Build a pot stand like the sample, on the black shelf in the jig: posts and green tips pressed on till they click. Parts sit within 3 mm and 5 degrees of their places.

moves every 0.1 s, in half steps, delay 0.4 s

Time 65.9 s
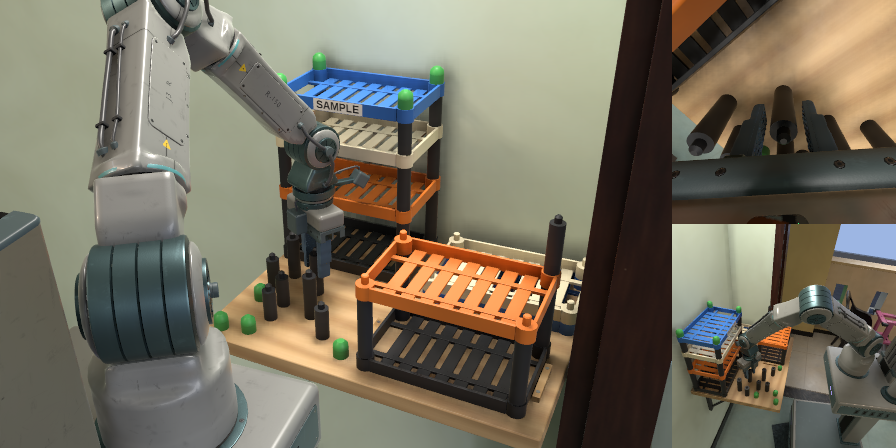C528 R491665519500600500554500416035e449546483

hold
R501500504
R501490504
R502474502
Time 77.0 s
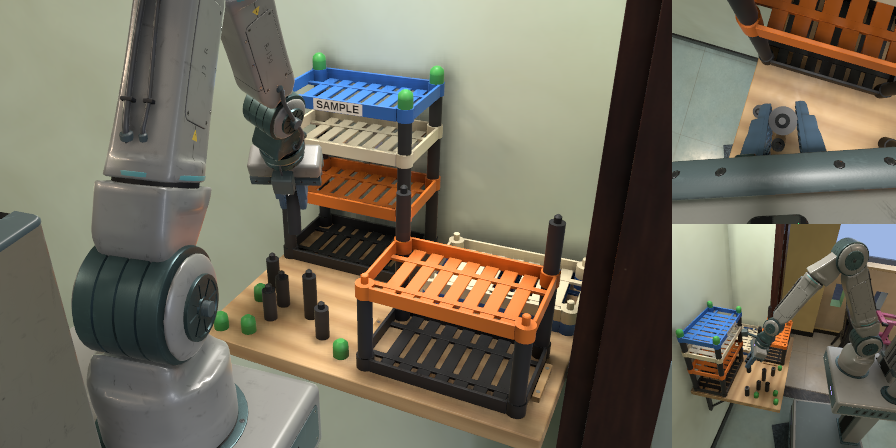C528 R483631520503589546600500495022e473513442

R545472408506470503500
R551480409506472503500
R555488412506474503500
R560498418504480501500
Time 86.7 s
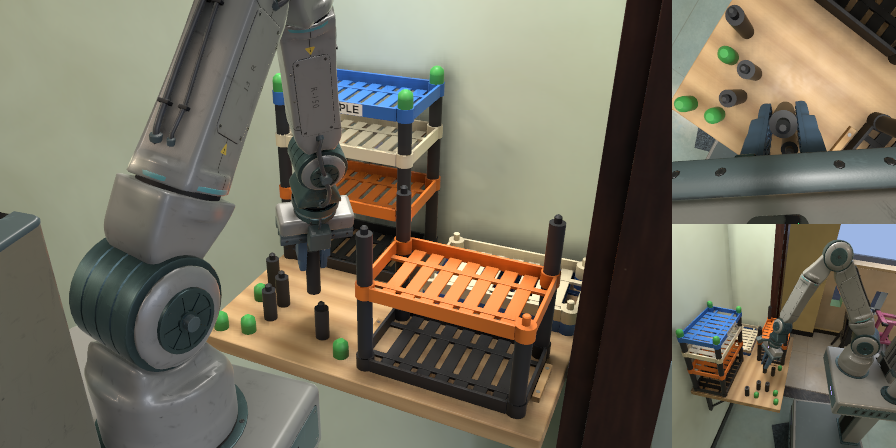C528 R491649500492594533597500524022e487519446

R573444447500484500500
R578452442500484500500
R580460440498482500500
R583466436498482500500
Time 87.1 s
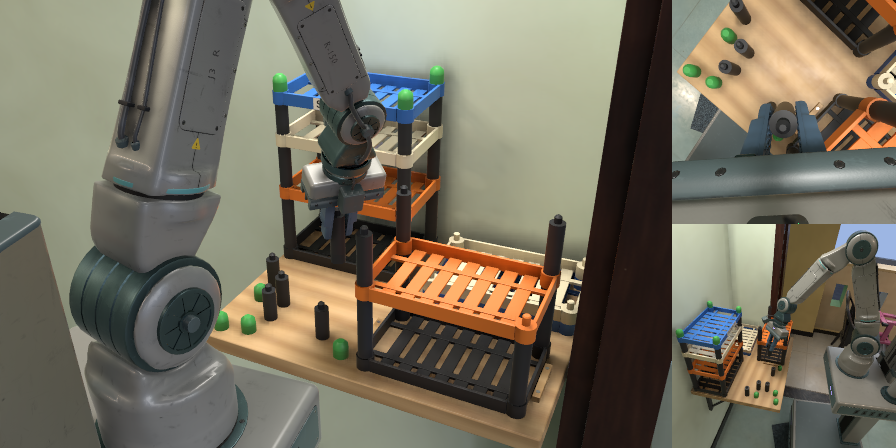C528 R504629491488594532593500536022e480510429

R583476434500482500500
R586484433500482500500
R586490433500482500500
R586496431500484500500e514500478
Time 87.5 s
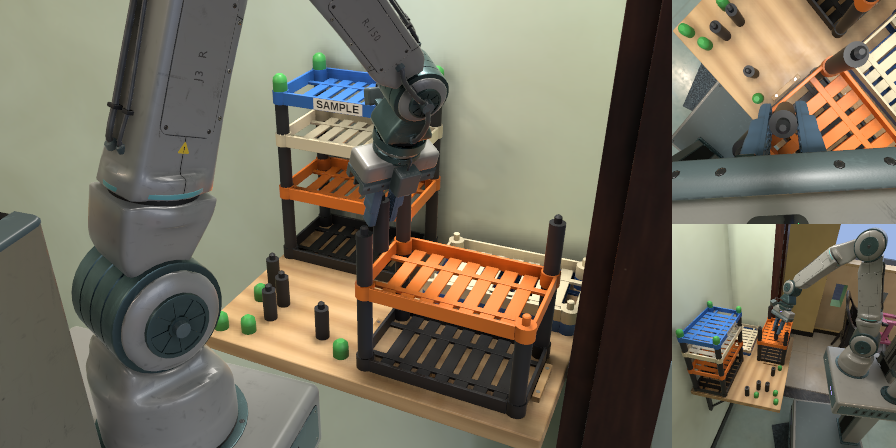C528 R518620479485594531589500546022e481508424

R586504429500484500500
R584510430498484500500
R577518435498488500500
R568522444500492500500
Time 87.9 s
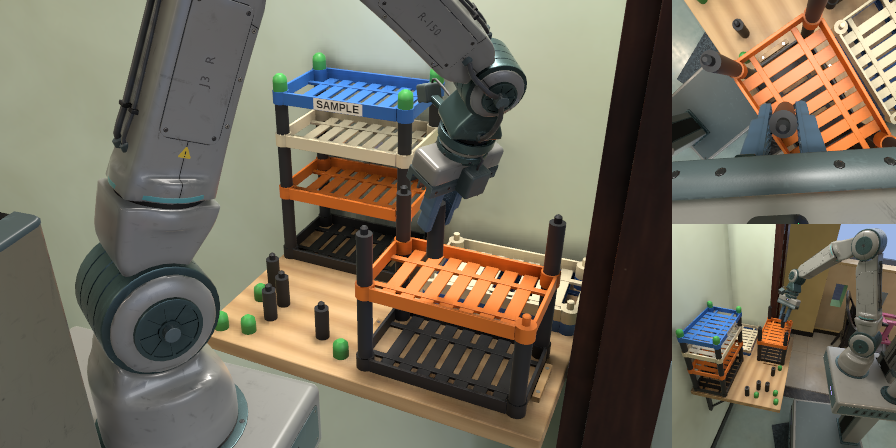C528 R535615465481594528582500558022e487510421

R549522459500496500500
R533520473
R516514488
hold
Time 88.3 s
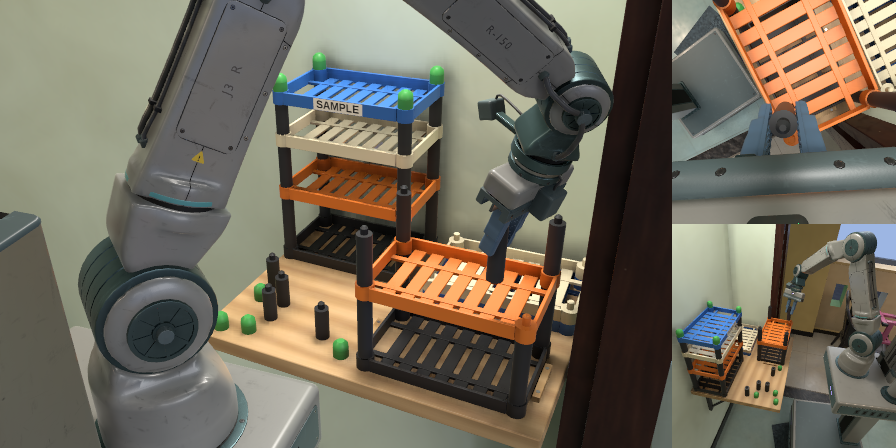C528 R552616450477594526575500566022e498514421

hold
hold
R502510500
R502520498500500498500
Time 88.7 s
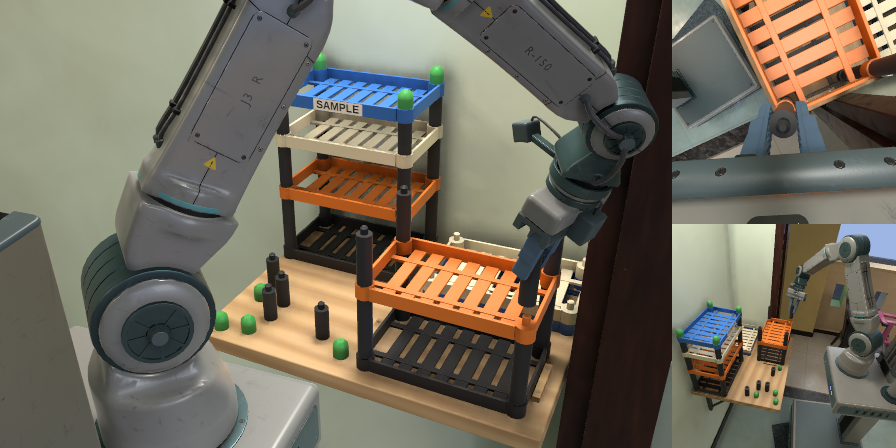C528 R560620443477594525574500567022e504518421

R502526498
R502526500
R502526502
R502526502
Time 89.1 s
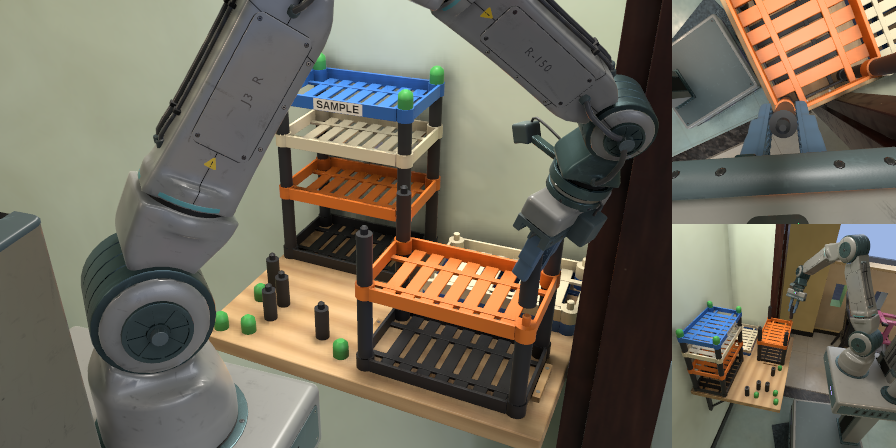C528 R560621443477594525574500567022e505518421

R502526502
R502526502
R502526502
R501530504
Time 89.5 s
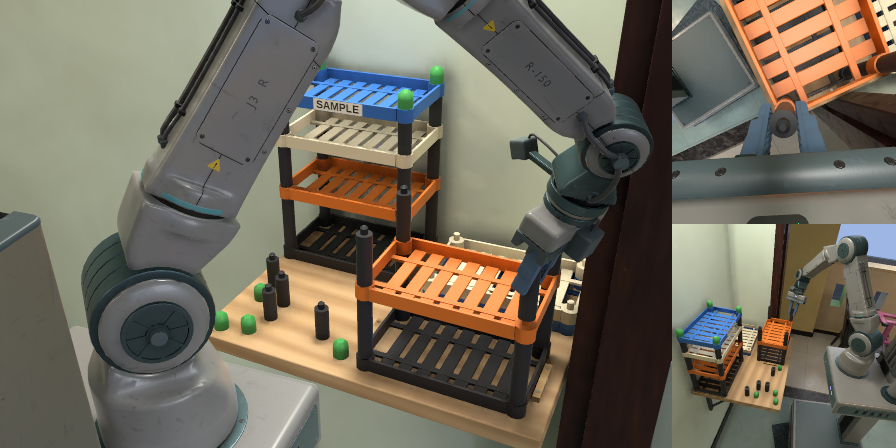C528 R560625443478594525574499567022e507519421

hold
R501528504
R502514502
R502498502
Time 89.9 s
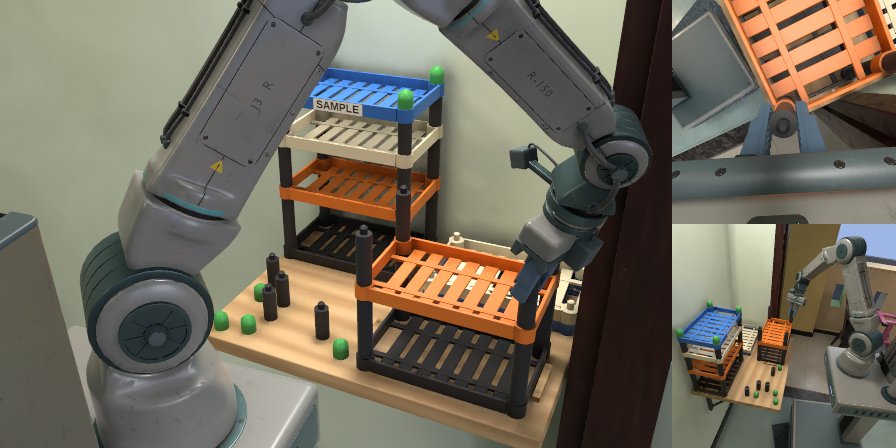C528 R560628442478594526574499567022e508520421

R502494502
hold
hold
hold
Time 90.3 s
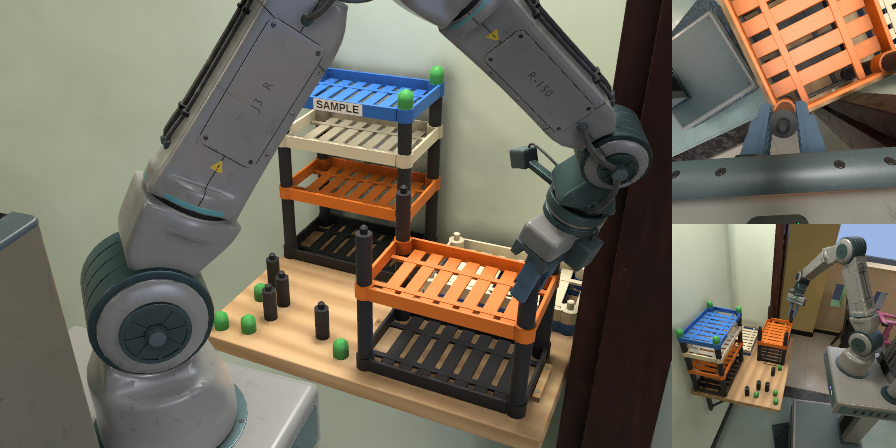C528 R560628442478594526574499567022e508520421

hold
hold
R502506500
R502508500500500502513
R502508500
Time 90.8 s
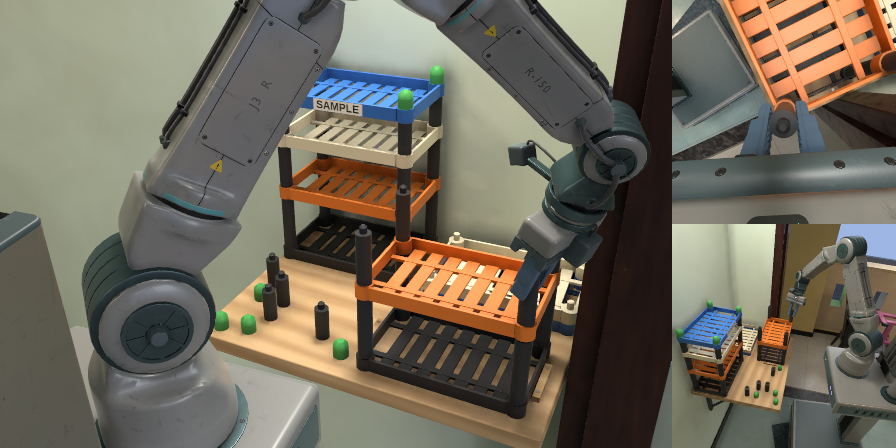C528 R560627443478594525574499567022e507520421

hold
hold
R504500501
R506488499
R509474495
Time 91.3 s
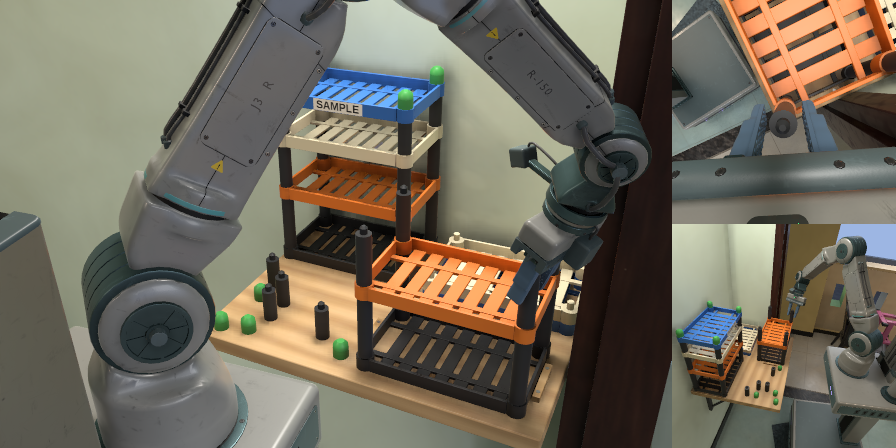C528 R560628442478594525574500567035e508520421

R512460490
R512452490
R500456500500498500500
R485466518498496500486
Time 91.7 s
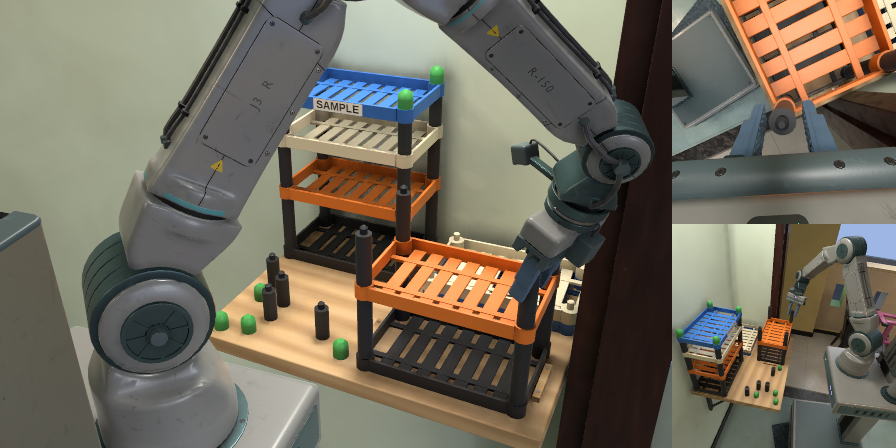C528 R560626442478594525574500567035e507520421

R465480541494492499500
R451494563490490496500
R447508579490486496500
R453516590488482498500
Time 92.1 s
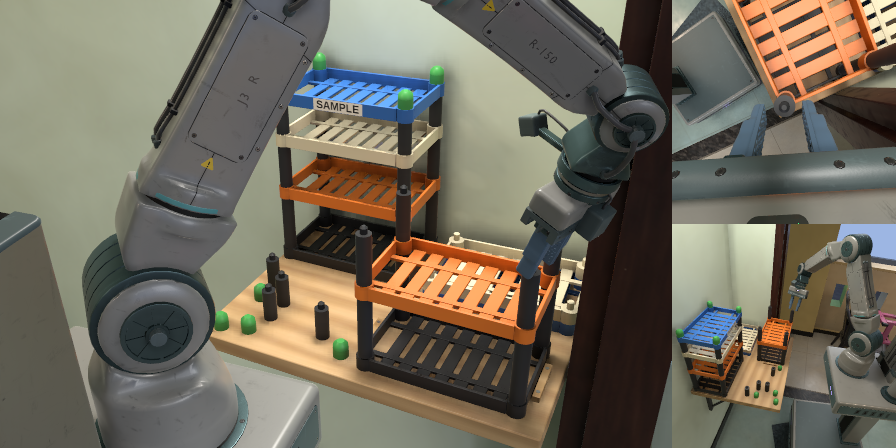C528 R561616441478594525573499568034e504517419

R466524596488482498500
R478530602488482496500
R494534600487482494500
R511536599485482492500
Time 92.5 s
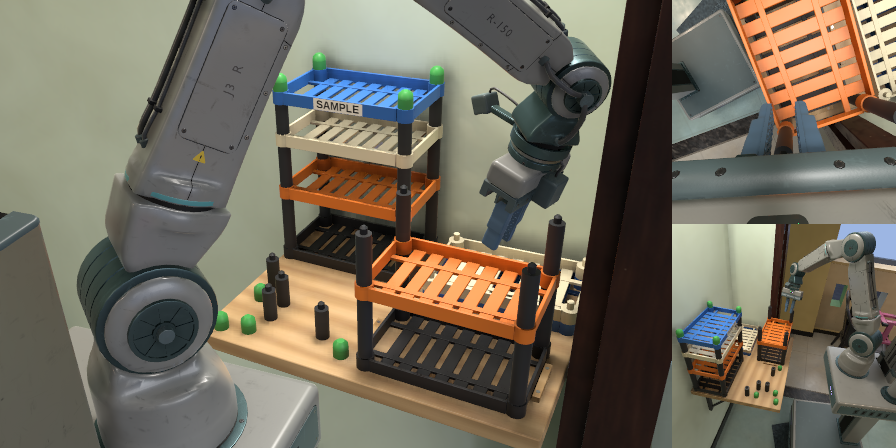C528 R550615454478596517567502574021e497514423

R529540596485482490500
R544542590486482488500
R558546582486484486500e508534550
R567550574486486486500
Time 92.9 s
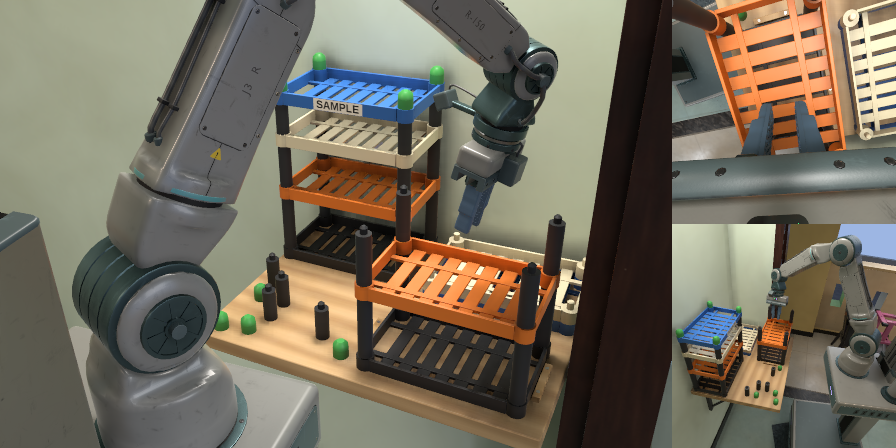C528 R546621475480598505557508582021e498518434

R567552561489488490500
R562552544495492493500
R545546525499496496500
R522538512
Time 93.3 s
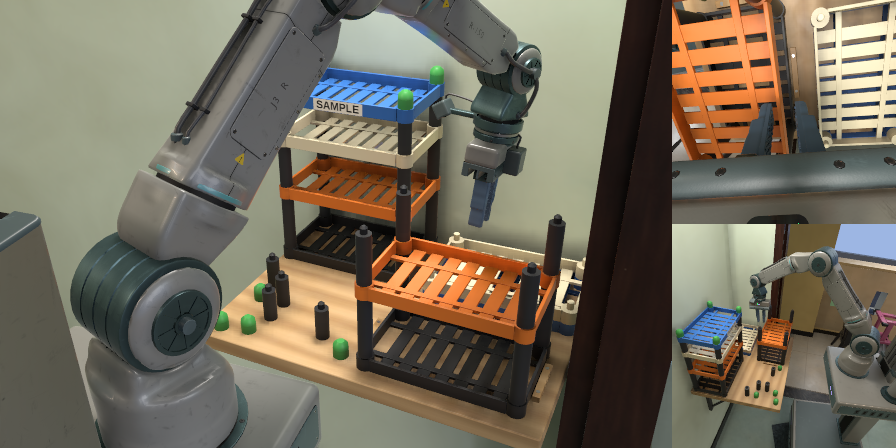C528 R557631495491599490546513588021e506535455

R509522506
R506510503500500500500
R506502503
hold
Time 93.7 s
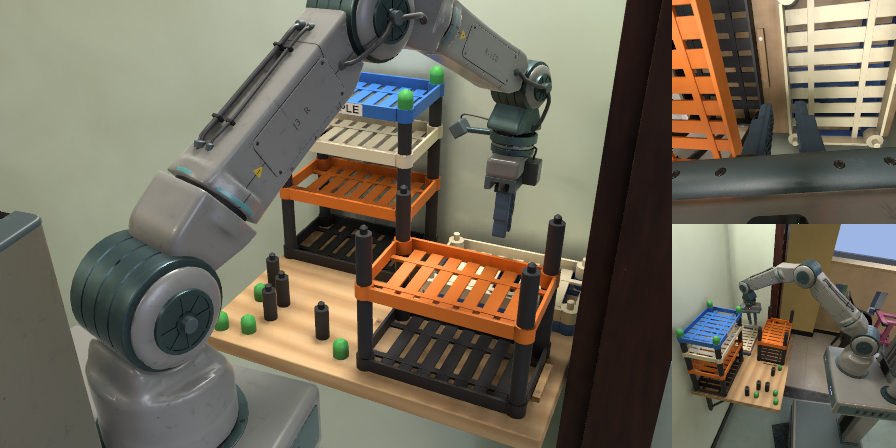C528 R565639501494599487543514589021e511546461

hold
hold
R505502505
hold
R505502505
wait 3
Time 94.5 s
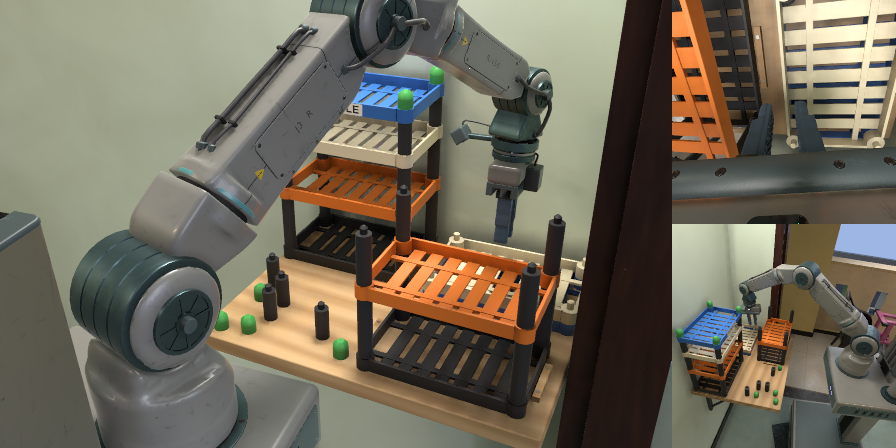C528 R566641501494599487543514589021e512548462

R504516503
R504530501
R502548498
R500560498
R499568496
R501570496
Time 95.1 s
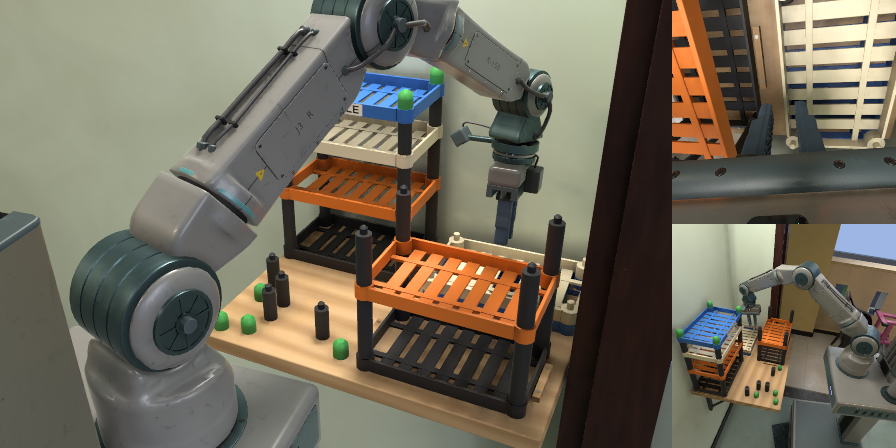C528 R566643500494599487543514589021e512548462

R501570496
R499566496
R500552498
R502536500
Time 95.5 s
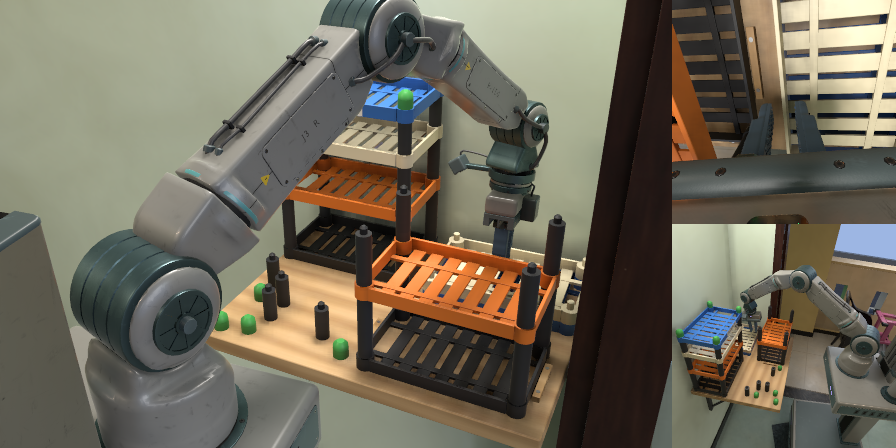C528 R565655499494599487543514589021e514552463

R504520503
R502510502
hold
hold
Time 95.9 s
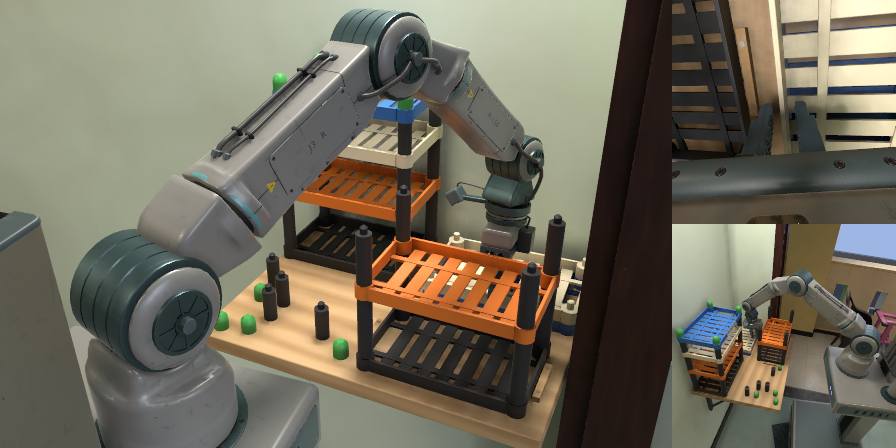C528 R564667498494599487543514589021e517558465

R503504505500500500479
hold
hold
R504504503
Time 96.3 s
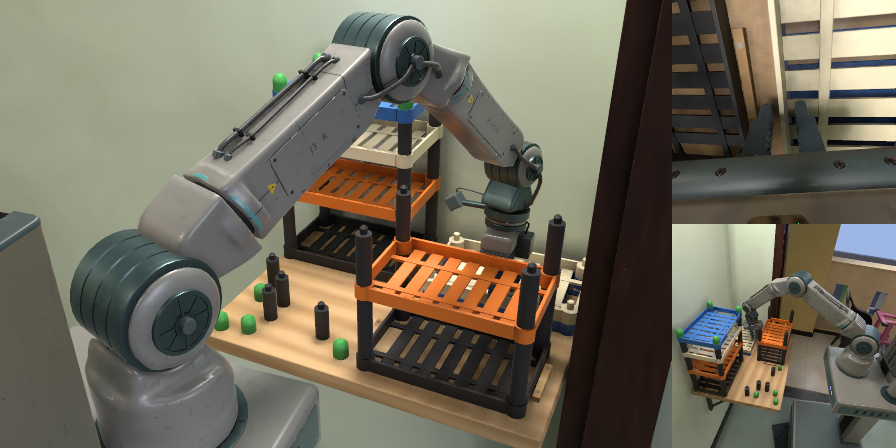C528 R564668497494599487543514589021e517559465

R504502503
R505488505
R505472507
R507458509
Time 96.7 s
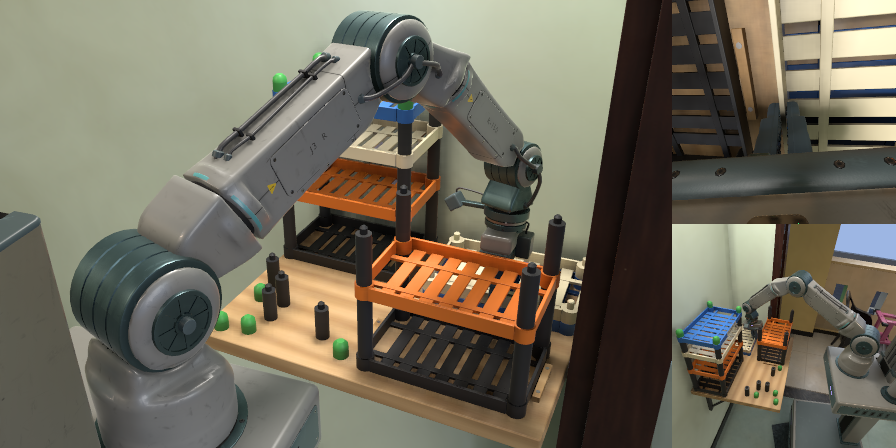C528 R564668498495599488543513589006e517559465

R506450511e478436474
R510438514e472430471
R510422514e469422465
R509406509502502500500e467412456
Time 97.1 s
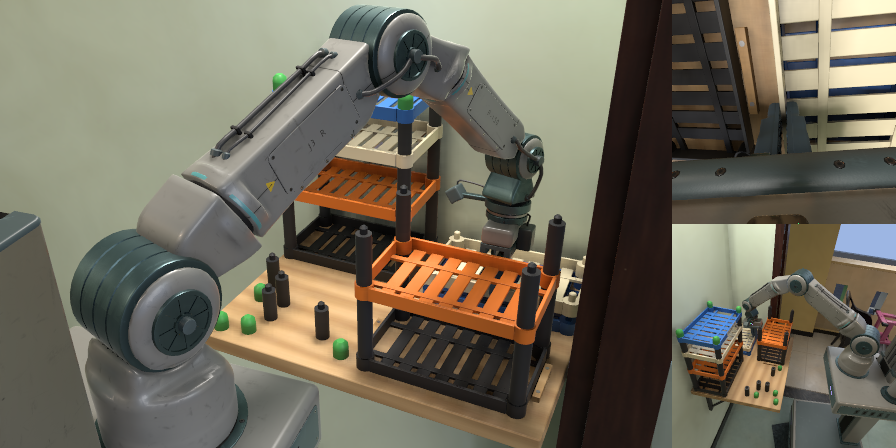C528 R564663498494599488543514589005e516556464

R505394507504502499500
R498390498506502499500
R490392484506500499500
R481398469506500499500
